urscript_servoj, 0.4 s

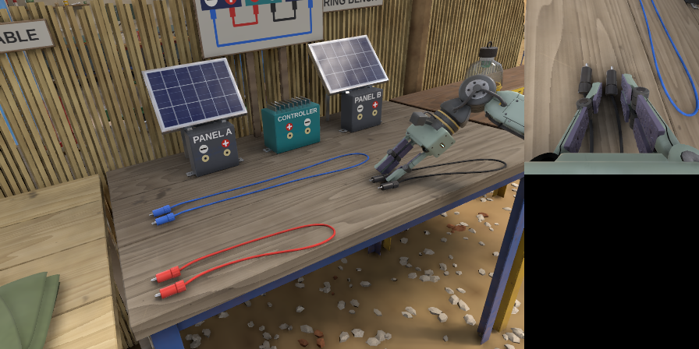R joints 88 70 -73 110 -71 80 -64, 677 -121 24, 30 66 -69, 95 -20 22, 28. Torso joints 566. Base. Camera 142 442 412, 82 -35 -45, -44 -90 -10
servoj([1.5409, 1.2134, -1.2757, 1.9161, -1.2317, 1.4012, -1.1174])
rq_move(195)
set_torso([0.566])
set_base([0.000, 0.000, 0.0000])

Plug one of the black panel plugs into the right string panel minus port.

servoj([1.5390, 1.2146, -1.2753, 1.9176, -1.2325, 1.3999, -1.1144])
rq_move(254)
